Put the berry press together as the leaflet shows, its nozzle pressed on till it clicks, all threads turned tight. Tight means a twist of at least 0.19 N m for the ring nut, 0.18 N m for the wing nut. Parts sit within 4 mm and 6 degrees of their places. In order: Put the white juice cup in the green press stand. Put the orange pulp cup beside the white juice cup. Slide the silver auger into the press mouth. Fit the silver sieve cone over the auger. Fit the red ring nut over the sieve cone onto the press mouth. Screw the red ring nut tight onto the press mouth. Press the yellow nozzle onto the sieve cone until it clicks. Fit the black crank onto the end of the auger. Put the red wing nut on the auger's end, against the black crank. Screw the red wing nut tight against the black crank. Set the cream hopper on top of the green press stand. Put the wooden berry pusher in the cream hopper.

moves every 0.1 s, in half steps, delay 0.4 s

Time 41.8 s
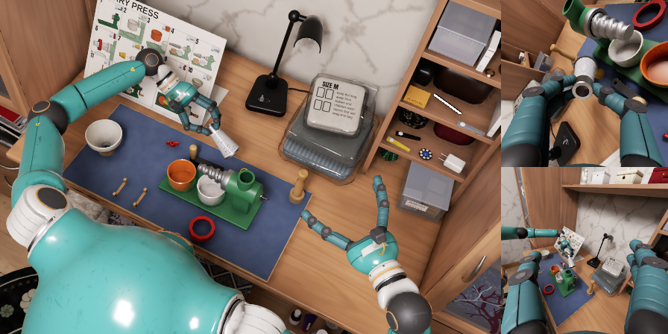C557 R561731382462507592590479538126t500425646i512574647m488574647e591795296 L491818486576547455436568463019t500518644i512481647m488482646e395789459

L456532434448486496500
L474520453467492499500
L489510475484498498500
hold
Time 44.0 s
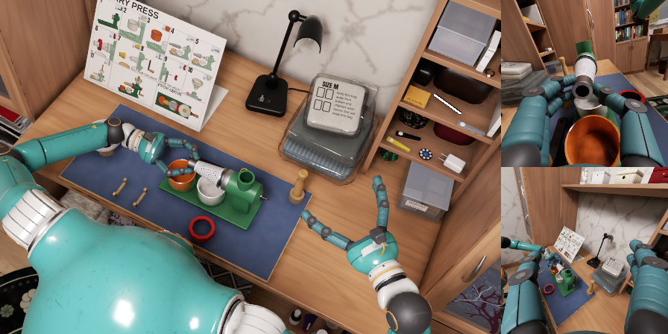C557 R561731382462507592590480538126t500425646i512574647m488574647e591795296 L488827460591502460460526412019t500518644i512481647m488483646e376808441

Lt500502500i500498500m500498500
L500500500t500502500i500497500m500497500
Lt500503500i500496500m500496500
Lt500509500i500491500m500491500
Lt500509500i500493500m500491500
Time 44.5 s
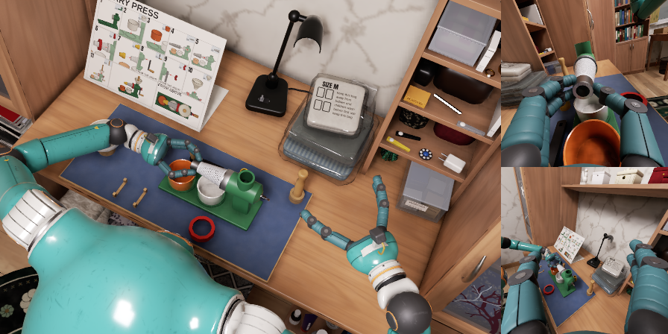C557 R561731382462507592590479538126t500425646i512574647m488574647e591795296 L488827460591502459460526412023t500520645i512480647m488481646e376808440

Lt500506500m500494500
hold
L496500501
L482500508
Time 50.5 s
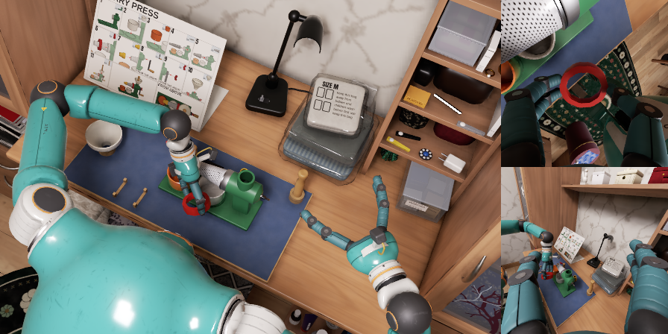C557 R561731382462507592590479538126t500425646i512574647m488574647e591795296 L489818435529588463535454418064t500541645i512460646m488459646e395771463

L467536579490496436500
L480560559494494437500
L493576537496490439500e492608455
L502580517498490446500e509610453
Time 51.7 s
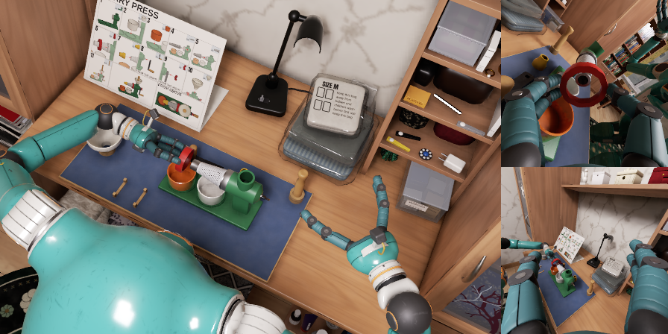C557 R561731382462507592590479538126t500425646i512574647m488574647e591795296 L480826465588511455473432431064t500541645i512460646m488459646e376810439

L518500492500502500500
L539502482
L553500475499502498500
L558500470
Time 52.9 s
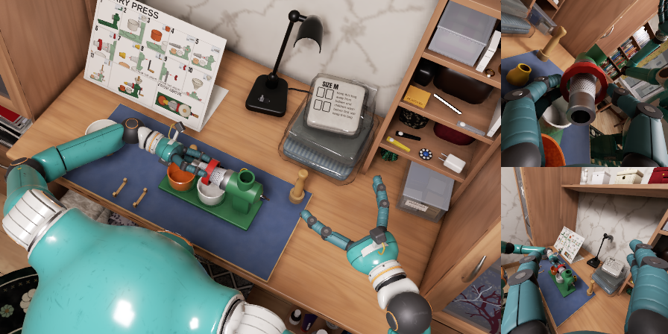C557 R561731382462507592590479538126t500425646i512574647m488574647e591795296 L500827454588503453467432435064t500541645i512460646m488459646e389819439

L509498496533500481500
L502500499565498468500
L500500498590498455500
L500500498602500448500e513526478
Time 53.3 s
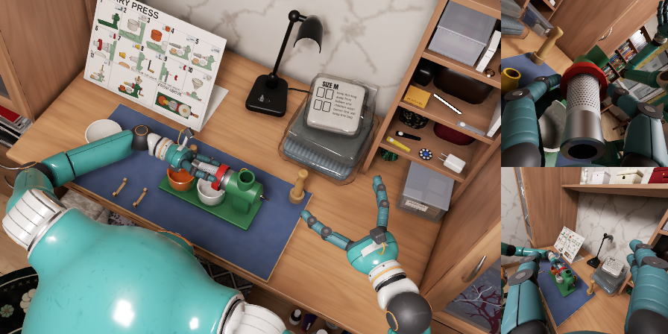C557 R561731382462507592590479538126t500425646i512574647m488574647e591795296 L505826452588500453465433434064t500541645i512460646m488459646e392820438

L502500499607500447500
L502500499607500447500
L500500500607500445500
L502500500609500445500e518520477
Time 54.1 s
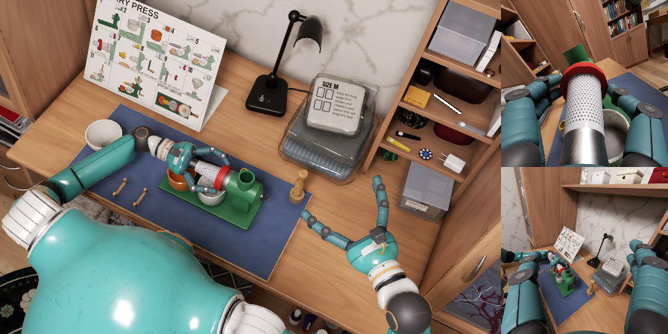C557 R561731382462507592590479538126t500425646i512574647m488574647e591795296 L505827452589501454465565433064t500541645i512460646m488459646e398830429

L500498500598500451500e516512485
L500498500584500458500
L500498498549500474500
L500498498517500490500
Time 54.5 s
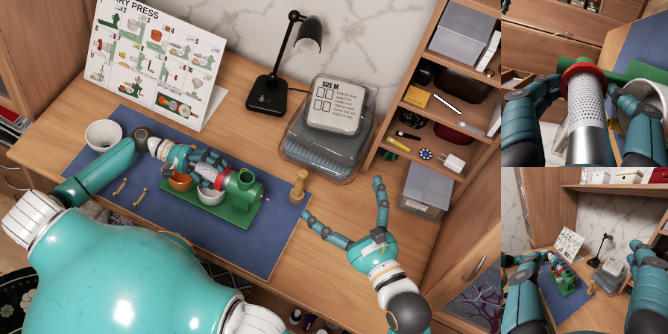C557 R562731382462507592590479538126t500425646i512574647m488574647e591795296 L506827452590501456500600503064t500541645i512460646m488459646e402835423

hold
hold
Lt500486498i500509499m500510499
L500500500t500495500i500503500m500504500
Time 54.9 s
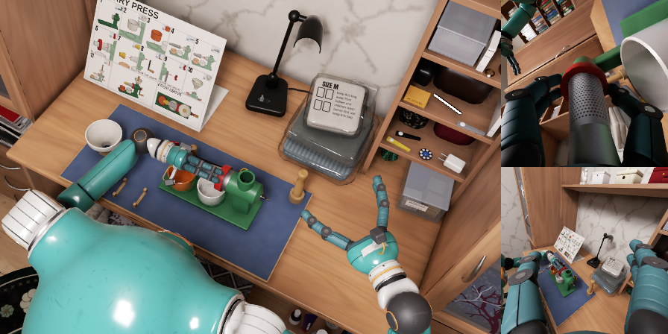C557 R562731382462507592590480538126t500425646i512574647m488574647e591795296 L506827452590501456523584549064t500541645i512461646m488460646e404836422

Lt500501500i500499500m500499500
Lt500502500i500498500m500498500
Lt500503500i500496500m500497500
Lt500503500i500496500m500496500
Lt500503500
Li500497500
Lt500501500
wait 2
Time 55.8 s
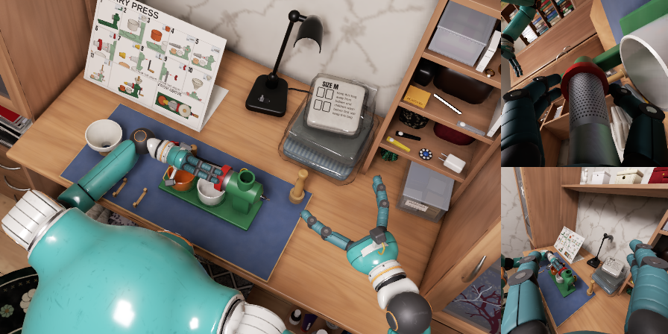C557 R561731382462507592590479538126t500425646i512574647m488574647e591795296 L506827452590500456524584549073t500546645i512456646m488456647e404836422

hold
L500500500495500503500
L500500500465500519500
L502500500430500535500
L500500500405500546500
L500502500394500551500e477484519
L500500502391500553500
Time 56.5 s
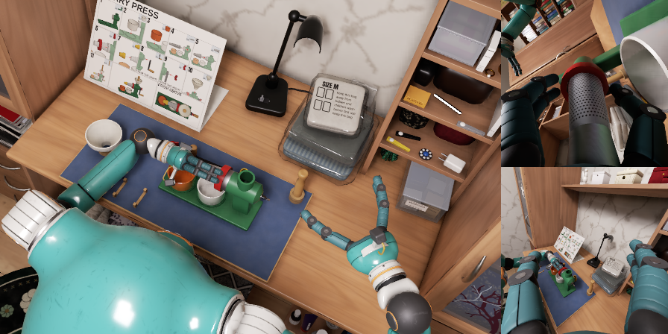C557 R561731382462507592590479538126t500425646i512574647m488574647e591795296 L506826452590501456516593534074t500546645i512455646m488455646e404836422

L500500502391500553500
L500500500391500553500e477480521
L500498500391498553500
L500500500391498553500
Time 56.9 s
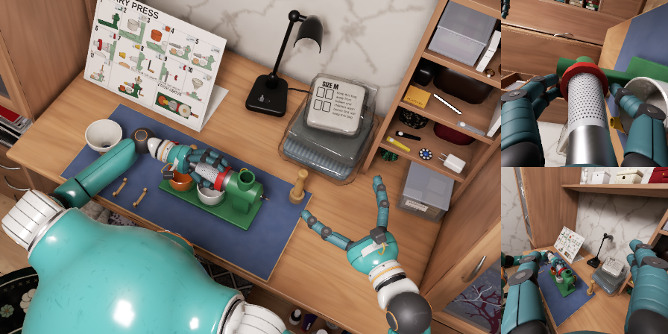C557 R561731382462507592590479538126t500425646i512574647m488574647e591795296 L506827452590501456484594469074t500547645i512455646m488455646e400832426

L500500500391500553500
L500500500391500553500e479470528
L500498500391500553500
L500500500393500553500
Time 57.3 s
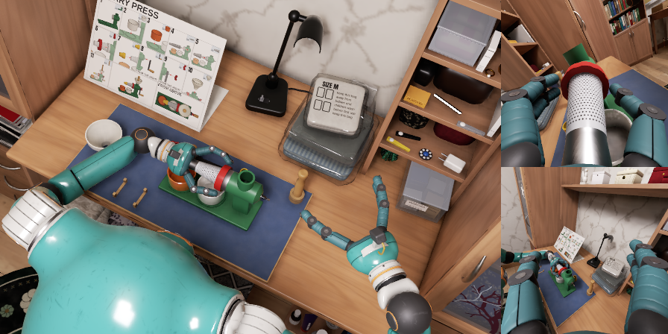C557 R561731382462507592590479538126t500425646i512574647m488574647e591795296 L506827452590501456458532415075t500547645i512455646m488455646e395828431

L500500500391500553500e485466529
L500500500391500553500
L500500500391500553500
L500500500393500553500
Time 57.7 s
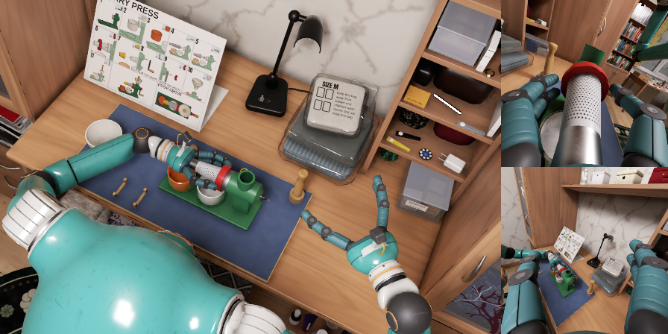C557 R561731382462507592590479538126t500425646i512574647m488574647e591795296 L506827452590501455463446424075t500547645i512455646m488455646e391822436

L500500500393498553500
L500500500400498549500e496486509
L500500500412500541500t500496500i500504500m500504500e502510492
L499504498447500527500t500495500i500505500m500505500e503520486
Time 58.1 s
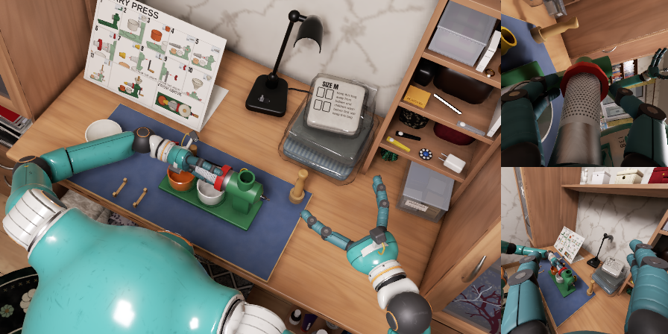C557 R561731382462507592590479538126t500425646i512574647m488574647e591795296 L506827452589501455496401490075t500547645i512455646m488455646e389815442

L499506496481500510500t500495500i500505500m500505500
L499504498t500500501i500505500m500505500
L500504498507500497500t500499500i500505500m500505500e504510491
L500504500537500482500t500499500i500501500m500501500e508524481
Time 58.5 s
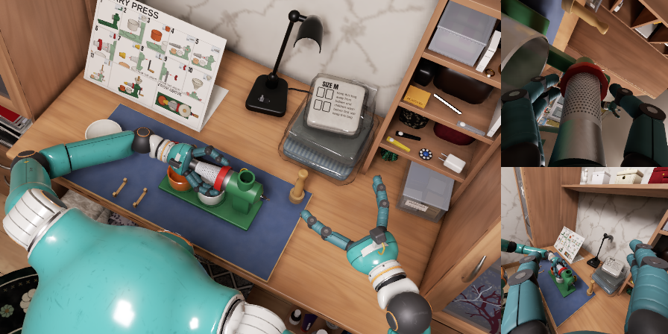C557 R561732382462507592590480538126t500425646i512574647m488574647e591795296 L506827452590501456524415547070t500545645i512457646m488457646e389815442

L502502500572500465500t500492500i500504500m500504500
L502502500595500454500t500485499i500508499m500508499
L502500500604502450500t500480497i500512498m500512498
L502502500608502449500
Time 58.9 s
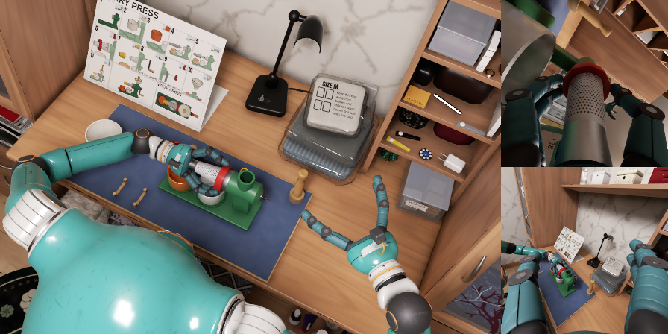C557 R561731382462507592590479538126t500425646i512574647m488574647e591795296 L505827452590501456520410539067t500546646i512462646m488462647e389818440

L502502500609500447500t500480497i500512498m500513498
L501502502609500447500e518524475
L500502502609500447500
L500502502611500448500
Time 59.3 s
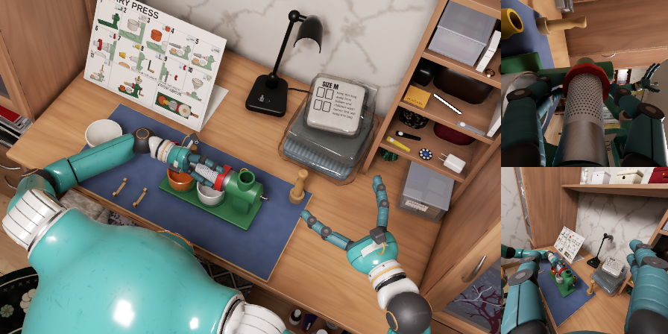C557 R561731382462507592590479538126t500425646i512574647m488574647e591795296 L506827452589501455485407468064t500544645i512463646m488463646e393825434

L502502500611500448500
L500502500611500448500
L500502500609500447500e516516483
L500502500609500447500
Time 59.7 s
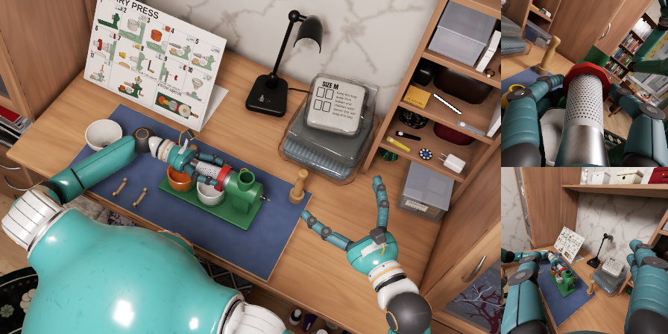C557 R561731381462507592590479538126t500425646i512574647m488574647e591795296 L506827452590501456458469415064t500544645i512463646m488463646e398830429

L500500500611500448500
L500500500611500448500
L500500500609500447500
L500500500609500447500
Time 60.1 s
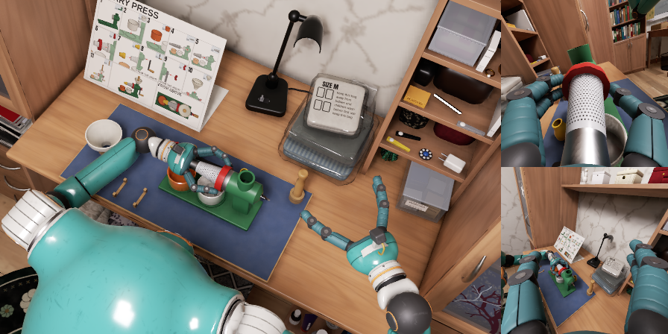C557 R561732382462507592590479538126t500425646i512574647m488574647e591795296 L506826452590501455462554425064t500544645i512463646m488462646e402834425

L500500500607500447500
L500500500600500449500
L500500498588500457500
L500500500555500474500
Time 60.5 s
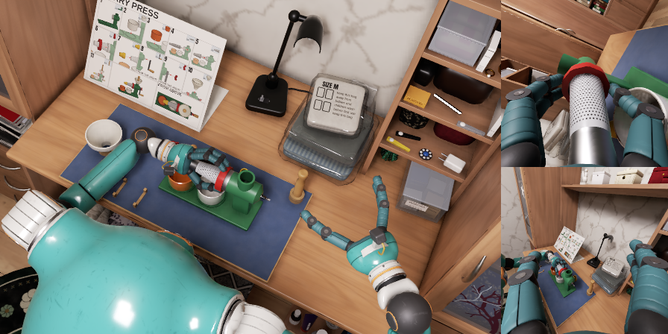C557 R561731382462507592590479538126t500425646i512574647m488574647e591795296 L506826451590501456499600501064t500543645i512463646m488462646e406837421

hold
hold
hold
Lt500491499i500506499m500507499
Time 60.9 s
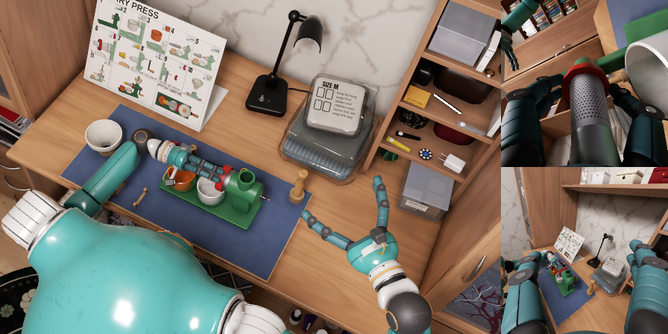C557 R561731382462507592590479538126t500425646i512574647m488574647e591795296 L506826451590501456523584548064t500543645i512463646m488462646e409838418

L501502502t500499500i500500501m500500501
Lt500501500i500498500m500498500
Lt500503500i500498500m500498500
Lt500504500i500497500m500497500
L502500500495500503500t500504500i500497500m500497500
L500500500463500518500t500501500i500497500
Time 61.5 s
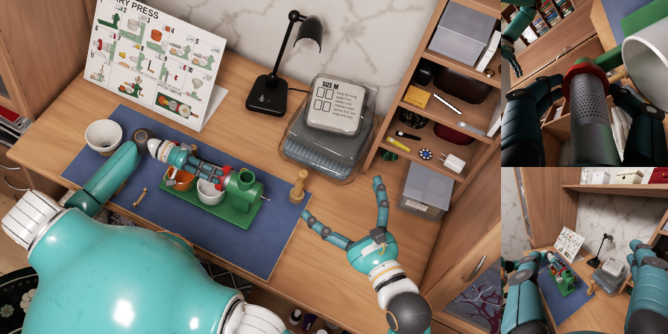C557 R561731382462507592590479538126t500425646i512574647m488574647e591795296 L506826451590501456524584549067t500545645i512461647m488460647e409838418

L500502500428500535500t500499500i500496500m500497500e483494510
L500502500407500546500m500497500
L500500500396500550500
L500498500391500553500
L500500500391500553500
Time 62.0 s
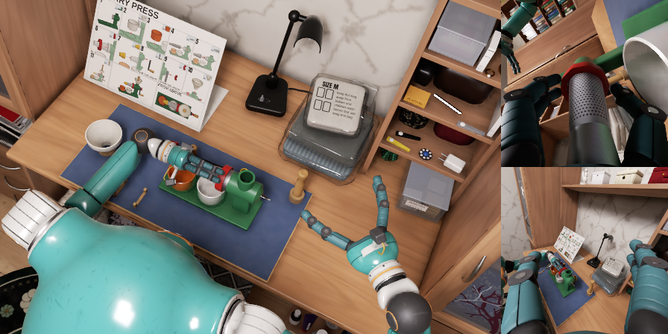C557 R561731382462507592590479538126t500425646i512574647m488574647e591795296 L506826452590500456516593533073t500548645i512457647m488457647e408838419

L500500500391500553500
L500500500391498553500e475484519
L500500500391500555500
L498500500391500553500
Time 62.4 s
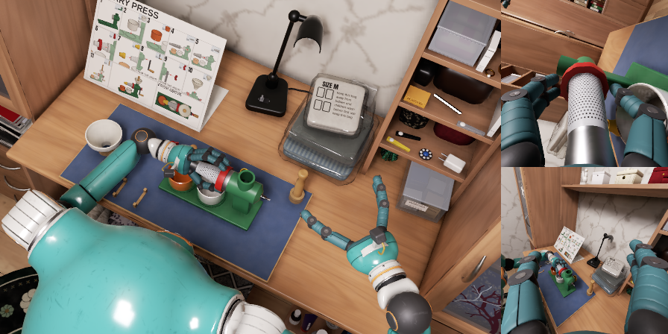C557 R561731382462507592590479538126t500425646i512574647m488574647e591795296 L506826452590501456475584451075t500547645i512455647m488455647e404836423

L500502500391500553500
L500500500391500553500
L500498500391500553500
L500500500393500553500e477474528
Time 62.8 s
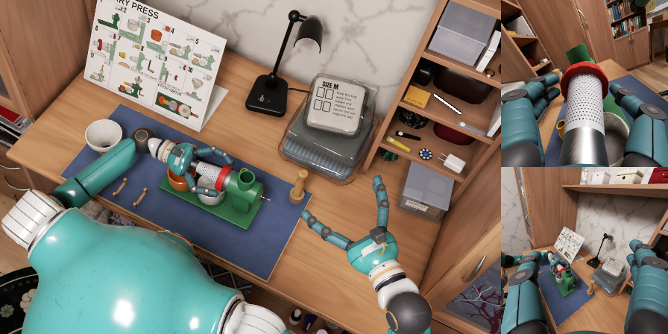C557 R561731382462507592590479538126t500425646i512574647m488574647e591795296 L506826452590501456456521412075t500547645i512455647m488455647e399832427

L500500500393500553500
L500500500391500553500
L500500500391498553500
L500500500393498553500e482466526
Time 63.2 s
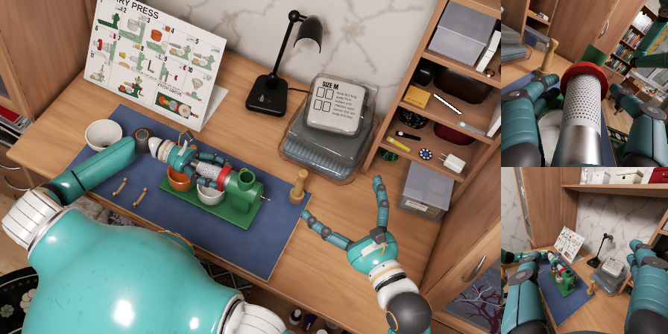C557 R561731382462507592590479538126t500425646i512574647m488574647e591795296 L506827451589501455469429437075t500547645i512455647m488455647e395828431

L500500500400500549500
L500500500412500541500t500495500i500504500m500504500
L500504498447500527500i500505500m500510500
L499506498t500495500i500505500m500505500
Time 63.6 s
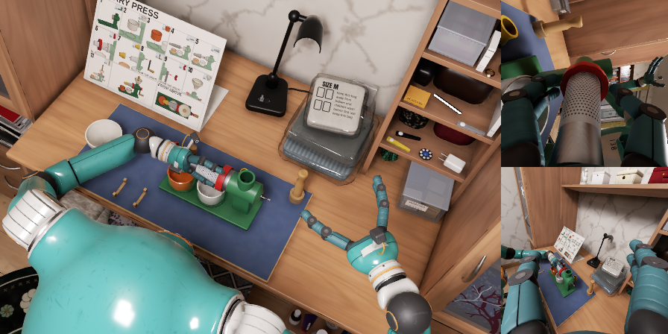C557 R561731382462507592590479538126t500425646i512574647m488574647e591795296 L506827451590501456505401509075t500547645i512455647m488455647e391821437

L499506498498500501500t500500501i500505500m500505500
L499506498507500497500i500505500m500500499
L500504500537500482500t500497500i500502500m500502500
L502502500572500465500t500489499i500505499m500506499e509520486
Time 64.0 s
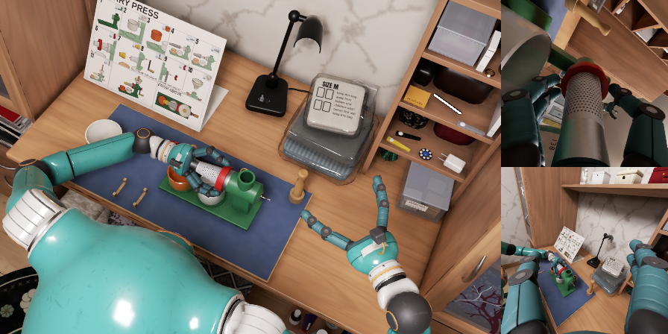C557 R561731382462507592590479538126t500425646i512574647m488574647e591795296 L506827451590501455525416548068t500545645i512459647m488460647e390818440

L502502500595500454500t500482498i500509499m500511499
L502502500604500450500t500480497i500511498m500512498
L502502500609502447500t500480497i500512498m500513498
L502502500611502448500i500513498
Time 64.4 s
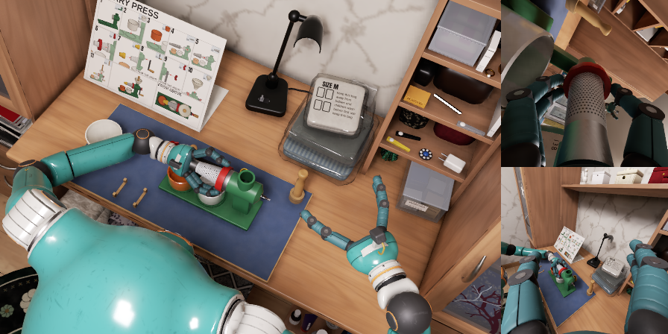C557 R561731382462507592590479538126t500425646i512574647m488574647e591795296 L506828451590501456516407532067t500546646i512462647m488462646e391820438

L501502502609500447500e518524477
L501500502609500447500
L502500500611500448500
L500500500611500448500
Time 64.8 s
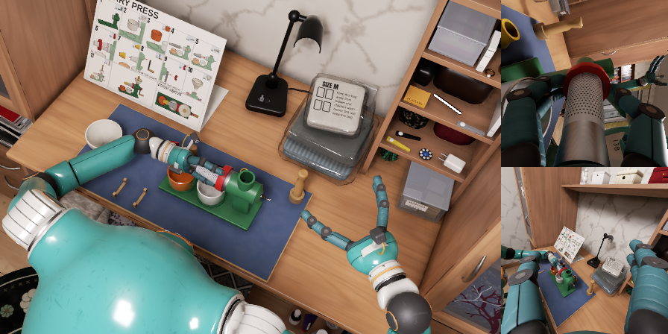C557 R561731382462507592590479538126t500425646i512574647m488574647e591795296 L506827452589501455480411459064t500544645i512463646m488463646e395827432

L500500500609500447500
L500500500609500447500
L500500500609500447500e519514482
L500500500611500448500
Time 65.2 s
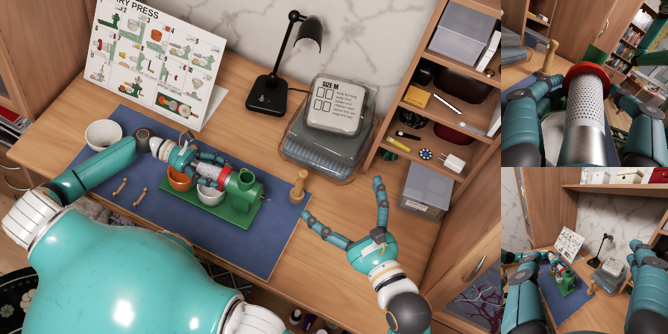C557 R561731382462507592590479538126t500425646i512574647m488574647e591795296 L507827452590501456456491411064t500544645i512463646m488463646e399831428

L500500498611500446500
L499500498609500447500
L499502498609500447500
L499502498609500447500
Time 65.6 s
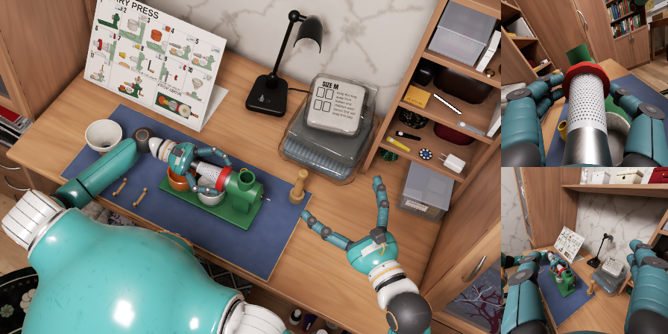C557 R561731381462507592590479538126t500425646i512574647m488574647e591795296 L507826452590501456465563431064t500544645i512462646m488463646e403835423

L500502498602500450500
L500502498588500459500
L499500498553500475500
L500500500521500490500
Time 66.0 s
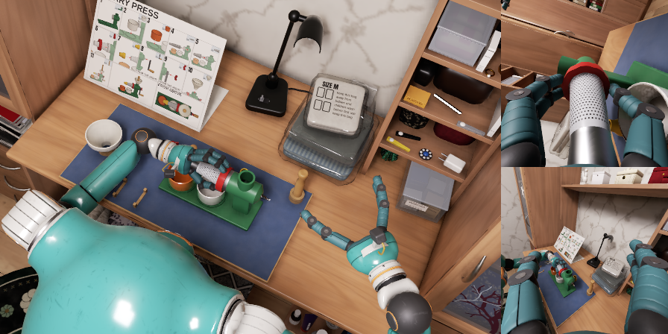C557 R561731382462507592590479538126t500425646i512574647m488574647e591795296 L507826451590500456500600501064t500543645i512462646m488463646e408838419

L500500500
hold
Lt500486499i500510499m500511499
Lt500495500i500504500m500504500
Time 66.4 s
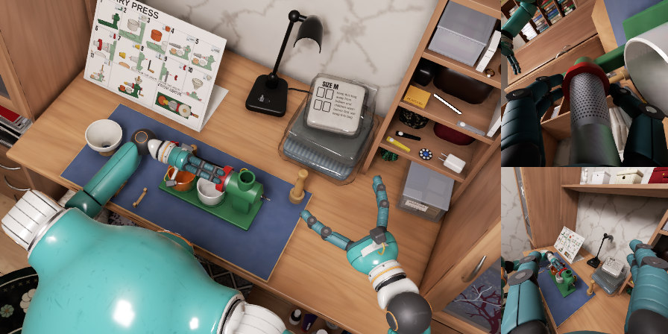C557 R562731382462507592590479538126t500425646i512574647m488574647e591795296 L506826451590500456524584549064t500543645i512462646m488463646e410839418

L501502502t500501500i500499500m500499500
Lt500502500i500498500m500498500
Lt500503500i500497500m500497500
Lt500504500i500497500m500497500
L502500500495500503500t500502500i500497500m500497500
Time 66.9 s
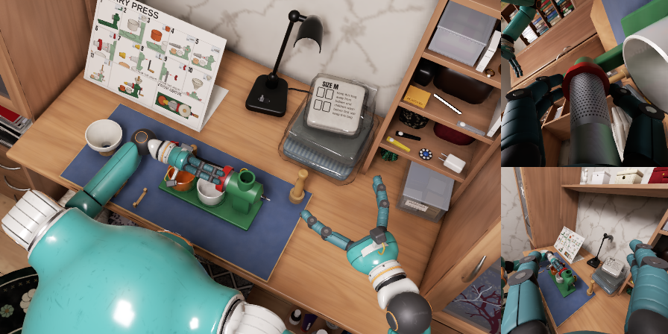C557 R561731382462507592590479538126t500425646i512574647m488574647e591795296 L506826451590500456524584549065t500544645i512462646m488462647e410839418

L500500500465500519500
L500500500430500535500t500499500i500497500m500497500e483492512
L500500500405500546500m500497500
L500498500396500550500
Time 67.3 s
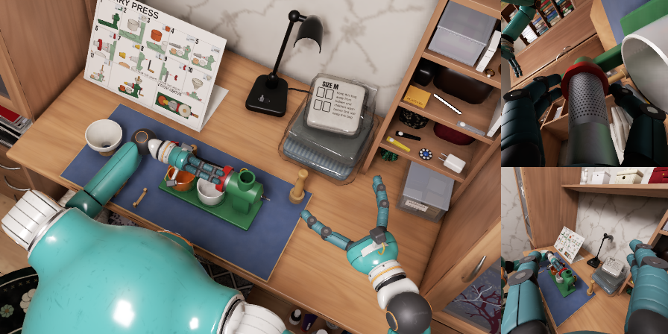C557 R561731382462507592590479538126t500425646i512574647m488574647e591795296 L507827451590500456523584548073t500548645i512458646m488458647e410838418

L500500500391500553500
L500500500391500553500
L500500500391500553500
L500500500391500553500e477484519
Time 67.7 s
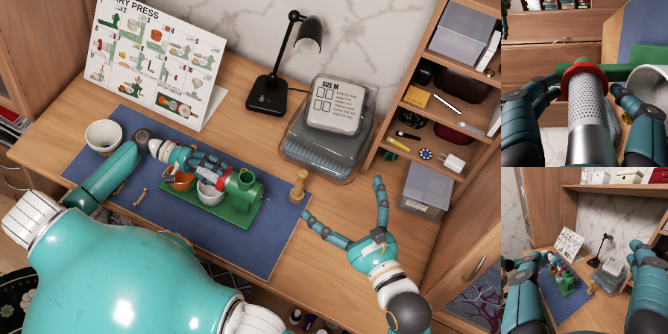C557 R561731382462507592590479538126t500425646i512574647m488574647e591795296 L507827451590501456493599489075t500547645i512455646m488455647e406837421

L500500500391500553500
L500500502391498553500
L500500500391498553500
L500500500391500553500
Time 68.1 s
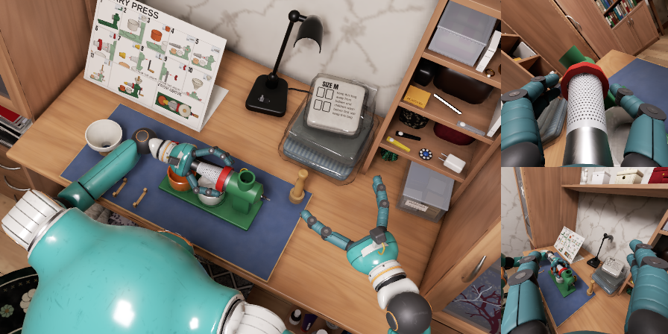C557 R561731382462507592590479538126t500425646i512574647m488574647e591795296 L507826451590501456462552424075t500547645i512455646m488455647e402834424

L500500500391500553500e477476528
L500500500391500553500
L500500500391500553500
L500500500391500553500
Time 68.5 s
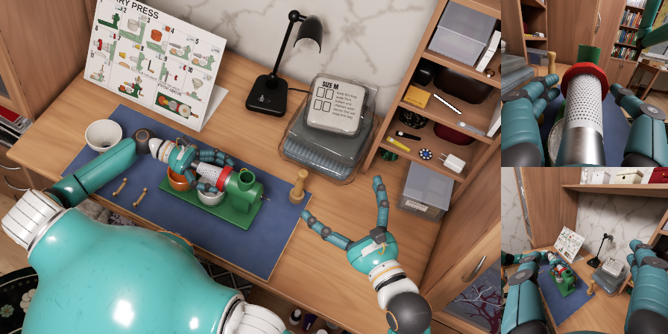C557 R561731382462507592590479538126t500425646i512574647m488574647e591795296 L507826451590501456459467415075t500547645i512455646m488455647e398831428

L500500500391500553500
L500500500393500553500e483468529
L500500500400500549500
L500500500412500543500t500496500i500504500m500504500
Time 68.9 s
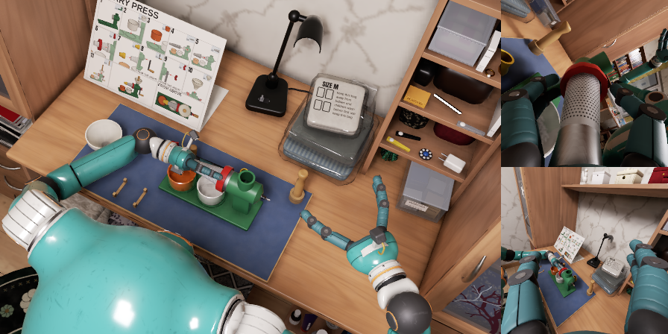C557 R561731382462507592590479538126t500425646i512574647m488574647e591795296 L507826451590501456486406470075t500547645i512455646m488455647e394825434

L499504498447500527500t500490500i500505500m500505500
L499506498481500510500t500495500i500505500m500505500
L499506498t500501500i500505500m500505500
L500506498507500497500t500501500i500505500m500505500
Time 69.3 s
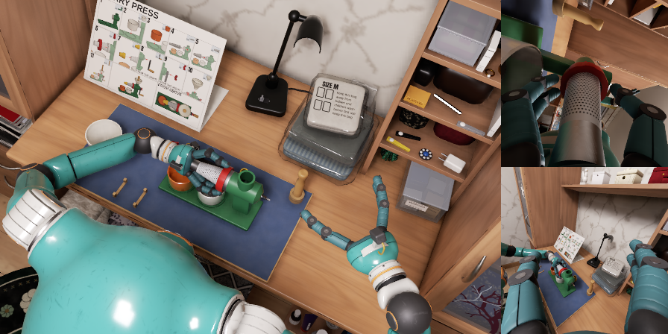C557 R561731382462507592590479538126t500425646i512574647m488574647e591795296 L507827451589501455521411541074t500547645i512455646m488455647e391819439

L500504500537500482500i500501500m500501500
L502502500572500465500t500492500i500504500m500503500e510520484
L502500500595500454500t500485499i500508499m500508499
L501500502604500448500t500480497i500512498m500512498
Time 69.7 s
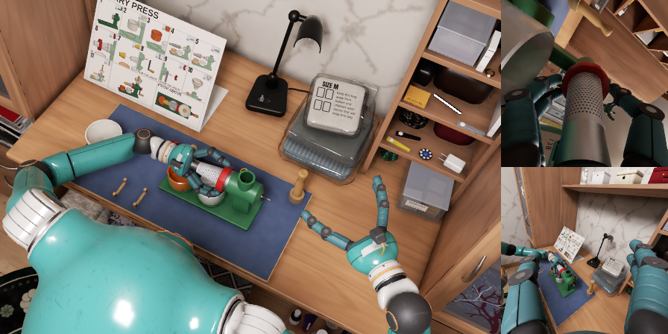C557 R561731382462507592590479538126t500425646i512574647m488574647e591795296 L506827451590501455524415547068t500546645i512461646m488461647e390819439

L501502502607500447500
L501502502609500447500t500480497i500513498m500514498e520524478
L501502502611500448500m500513498
L501500502611500448500
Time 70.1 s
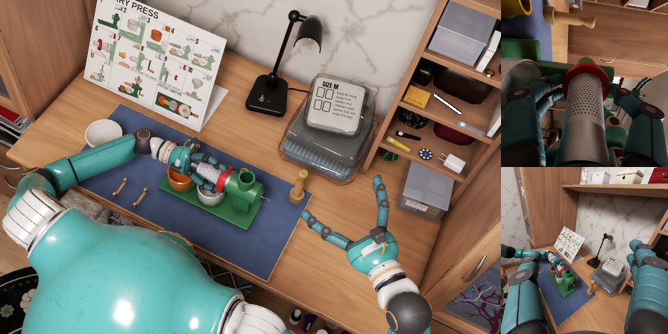C557 R561731382462507592590479538126t500425646i512574647m488574647e591795296 L507827451590501456494401487064t500544645i512463646m488462646e393824434

L501500502608500449500
L501500502608500449500
L500500500609500447500
L500500500609500447500e517516481
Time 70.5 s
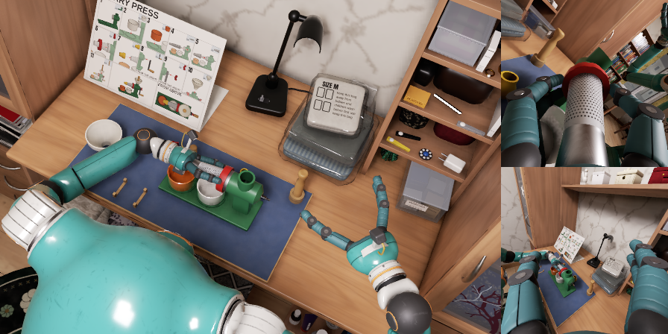C557 R561731382462507592590479538126t500425646i512574647m488574647e591795296 L507827452590501455460459418064t500544645i512463646m488463646e398830430

L500500500609500447500
L500500500609500447500
L500500500609500447500
L500500498609500445500
